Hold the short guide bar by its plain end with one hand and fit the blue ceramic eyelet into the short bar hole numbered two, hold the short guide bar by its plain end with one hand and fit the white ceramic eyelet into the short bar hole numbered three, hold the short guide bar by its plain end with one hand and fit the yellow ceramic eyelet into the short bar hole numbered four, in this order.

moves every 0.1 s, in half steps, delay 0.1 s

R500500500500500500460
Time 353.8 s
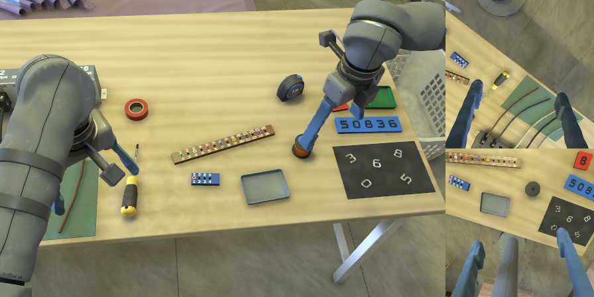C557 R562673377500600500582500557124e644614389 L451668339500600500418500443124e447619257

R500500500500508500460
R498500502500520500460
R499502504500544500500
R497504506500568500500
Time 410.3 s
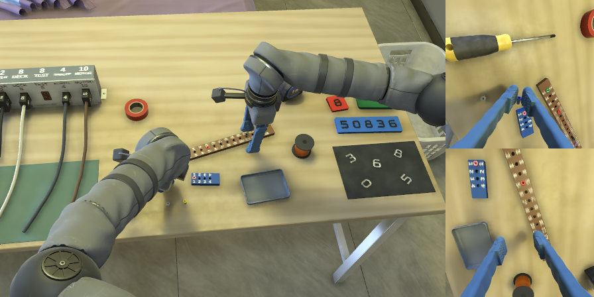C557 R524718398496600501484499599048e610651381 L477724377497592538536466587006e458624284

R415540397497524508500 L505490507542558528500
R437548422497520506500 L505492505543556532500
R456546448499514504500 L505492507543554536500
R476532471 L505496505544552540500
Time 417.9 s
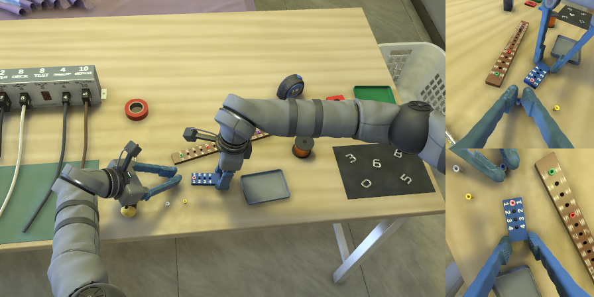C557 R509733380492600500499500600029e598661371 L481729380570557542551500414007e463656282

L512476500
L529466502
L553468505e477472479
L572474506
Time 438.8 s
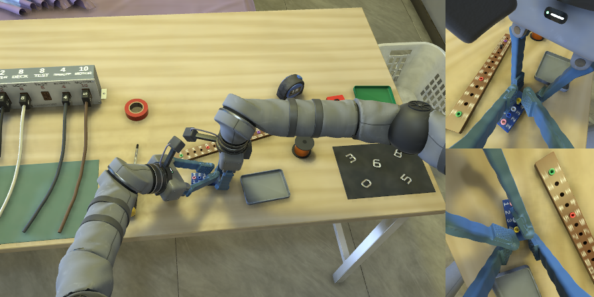C557 R509733380492600500499500600029e598661371 L504726381571557542551500414008e460653278

hold
L500502500
L500502500498500502500
L500504500
hold
L500504500
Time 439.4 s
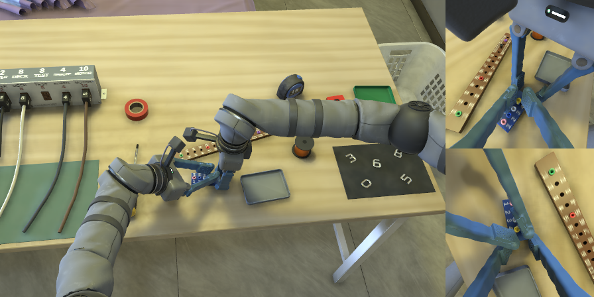C557 R509733380492600500499500600029e598661371 L504727381570558542551500414008e460653279

hold
L500504500
hold
L500504500
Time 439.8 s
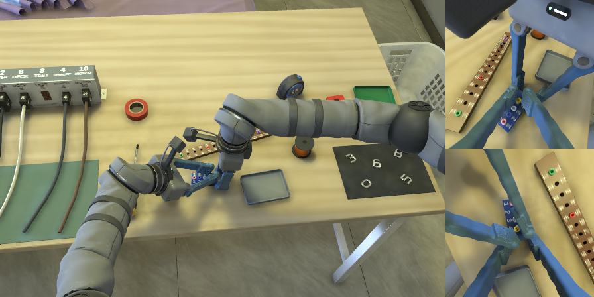C557 R509733380491600500499500600029e598661371 L504727381570558542551500414008e460653279

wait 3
L500502498
L498502498
hold
L500502498
hold
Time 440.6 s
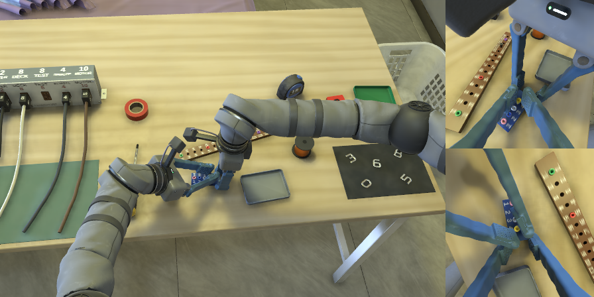C557 R509733380491600500499500600029e598661371 L504727381570558542551500414008e460653279

L500502502
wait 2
L498502502
L498502500
L500502500
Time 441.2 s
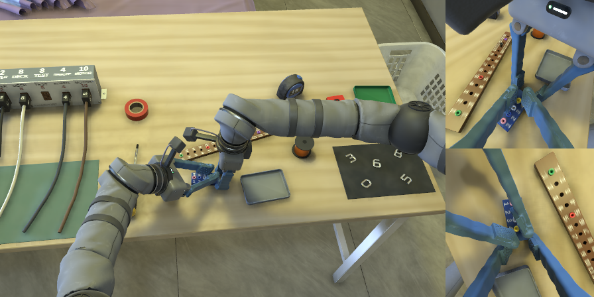C557 R509733380491600500499500600029e598661371 L504727381570558542551500414008e460653279

hold
L500504500
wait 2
L500500500
hold
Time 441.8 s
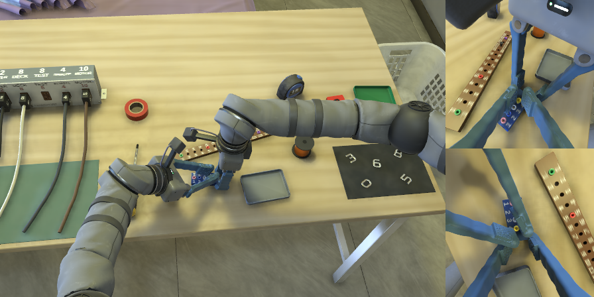C557 R509733380491600500499500600029e598661371 L504728381570558542551500414008e460653279

hold
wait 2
L500502500
hold
hold
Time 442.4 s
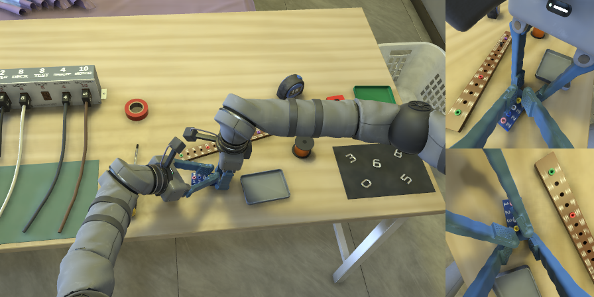C557 R509733380492600500499500600029e598661371 L504728381570558542551500414008e460653279

hold
L500500502500500500505
hold
hold
L500500500
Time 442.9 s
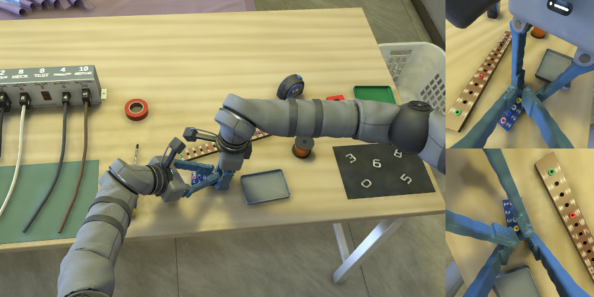C557 R509733380492600500499500600029e598661371 L504728381570558542551500414010e460653279

hold
hold
L500498500
L500496500502500498487
hold
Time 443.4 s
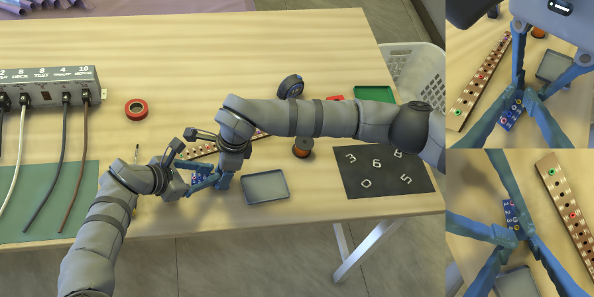C557 R509733380492600500499500600029e598661371 L504728381570558542551500414013e460653279

hold
hold
hold
hold
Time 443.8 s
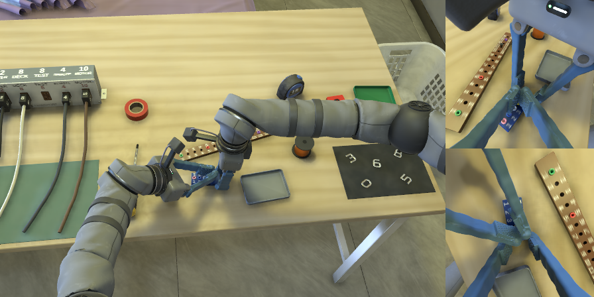C557 R509733380492600500499500600029e598661371 L504727381570557542551500414000e460654279

hold
L500502500
L500504500
L502506500
hold
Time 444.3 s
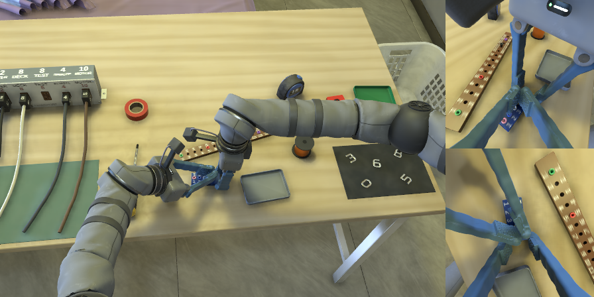C557 R509733380492600500499500600029e598661371 L504728381570557542551500414000e460654279

L500504500
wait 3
L498498498
L494490497
L482472488
R500500500500500500514 L467454480500500500540
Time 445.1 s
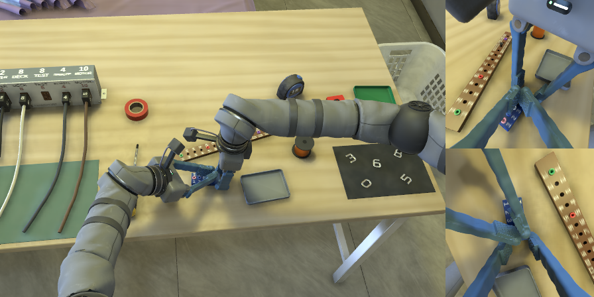C557 R509733380491600500499500600029e598661371 L504728381570557542551500414000e460654278

L449436469500500500540
L434424461500500500540
L425416456500500500540
L425418454500500500540
